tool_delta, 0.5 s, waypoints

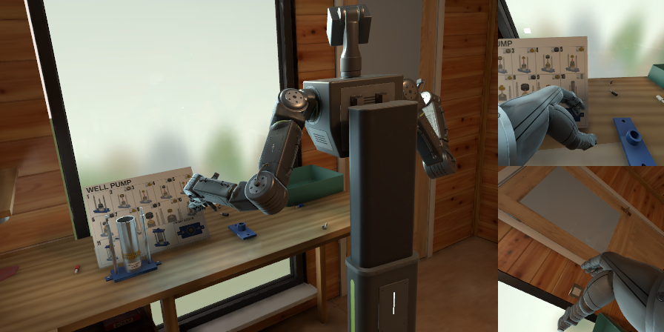R 608 184 1727, -87 -12 48, 46 16 87, 81, tips 13 -10 103, 18 89 104, 3 90 105, -11 90 102, -24 88 86. L -186 502 1326, 42 79 45, 73 0 -68, 44, tips 13 -11 105, 20 -67 105, 5 -68 105, -8 -33 55, -18 -33 50. Base. Camera 656, -2 26 97, 100 8 0

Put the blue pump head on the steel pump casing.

R500500500 L529510641476500530501t500500500i500499500m500501500r500500500l500499500
